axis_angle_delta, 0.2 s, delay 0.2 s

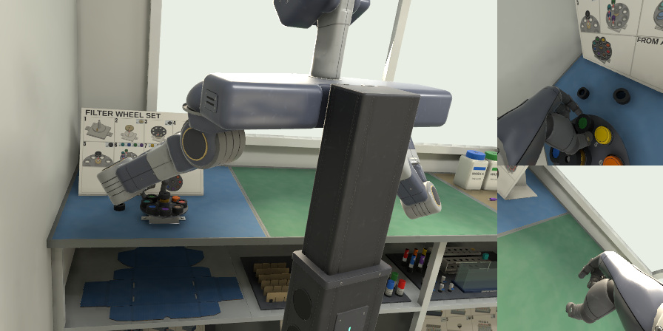R 374 -420 217, 0 0 -100, 100 0 0, 32, tips 15 15 125, 15 79 126, 6 44 74, -10 40 66, -21 39 59. L 544 186 63, 0 0 -100, -49 -87 0, 20, tips 16 -23 125, 15 -71 125, 7 -45 63, -10 -43 56, -22 -42 51. Base. Camera -666 556 613, 82 -48 -32, -47 -88 11

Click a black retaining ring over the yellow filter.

right position: 0.0 0.0 0.0; gripper: 3.2; thumb: 0.0 0.0 0.0; index: 0.0 0.1 0.0; middle: 0.0 0.0 0.0; ring: 0.0 0.0 0.0; little: 0.0 0.0 0.0
left position: 1.4 -0.3 2.4; rotation: -0.36 0.26 0.90 1.2; gripper: 3.2; thumb: -0.1 0.9 0.0; index: 0.0 -0.7 0.0; middle: 0.0 0.1 0.9; ring: 0.0 0.2 0.8; little: 0.1 0.2 0.4
base: 0.0 0.0 0.0
